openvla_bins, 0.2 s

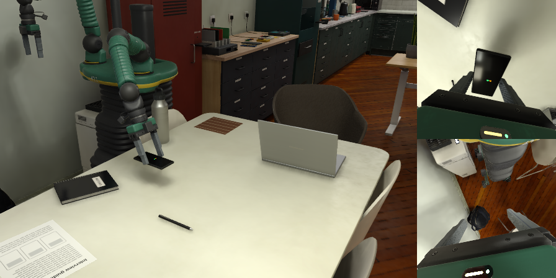R -872 -427 1852, 0 92 40, 78 25 -58, 110. L -212 70 1415, 31 94 15, 59 -32 74, 71. Base. Camera 739, 0 -92 -39

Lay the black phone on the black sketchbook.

128 128 128 128 128 128 255 118 129 127 129 144 135 127 128 128 128
